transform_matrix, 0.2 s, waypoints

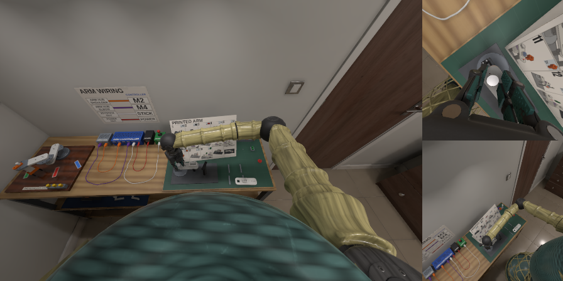R 523 235 106, 0 0 -100, 71 -70 0, 31. Head 4 52. Camera 125 5 884, 61 4 -79, 7 -100 0
matrix: 0.704 0.710 -0.005 0.523 0.710 -0.704 -0.004 0.235 -0.006 -0.001 -1.000 0.106; gripper: 0.031
head: 0.067 0.916

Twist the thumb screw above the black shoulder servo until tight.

matrix: -0.068 0.998 -0.009 0.523 0.998 0.068 -0.008 0.235 -0.007 -0.009 -1.000 0.106
head: 0.069 0.915
